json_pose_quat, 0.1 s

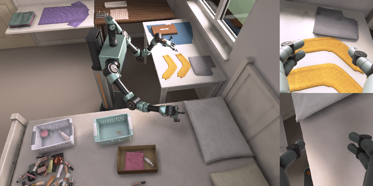R 660 -412 841, 37 41 -84, 8 -91 -41, 79, tips 0 -49 145, 12 48 146, -12 48 147. L 613 301 976, 80 18 -57, 28 -96 9, 80, tips 0 49 145, 12 -48 146, -12 -48 147. Base. Camera 445 -1200 2131, -8 60 -80, 99 13 0
{"right": {"position": [0.660, -0.412, 0.841], "rotation": [0.213, -0.958, 0.001, -0.190], "gripper": 0.079, "thumb": [0.000, -0.049, 0.145], "index": [0.012, 0.048, 0.146], "middle": [-0.012, 0.048, 0.147]}, "left": {"position": [0.613, 0.301, 0.976], "rotation": [0.025, -0.874, -0.148, -0.461], "gripper": 0.080, "thumb": [0.000, 0.049, 0.145], "index": [0.012, -0.048, 0.146], "middle": [-0.012, -0.048, 0.147]}, "base": [0.000, 0.000, 0.000]}

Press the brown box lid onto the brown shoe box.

{"right": {"position": [0.680, -0.359, 0.843], "rotation": [0.239, -0.948, -0.050, -0.204], "gripper": 0.080, "thumb": [0.000, -0.048, 0.145]}, "left": {"position": [0.606, 0.297, 0.963], "rotation": [0.013, -0.878, -0.166, -0.448]}}
